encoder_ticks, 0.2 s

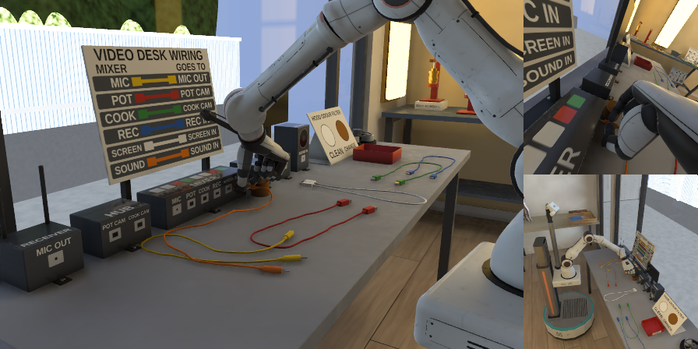R joints -4 37 90 138 -58 -36, 767 -92 31, 28 -4 -96, 16 -98 8, 0, tips 25 52 155, 26 77 157, 9 64 89, -15 61 79, -31 59 72. Torso joints 394. Base. Camera -46 769 372, 65 -72 -25, -74 -67 0
1999,2471,3074,3613,1391,1637,0,25,52,155,26,77,157,9,64,89,-15,61,79,-31,59,72,394,0,0,2048

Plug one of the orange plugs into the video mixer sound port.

1999,2474,3069,3614,1391,1635,0,29,73,143,30,59,146,9,64,88,-15,61,79,-30,60,72,394,0,0,2048
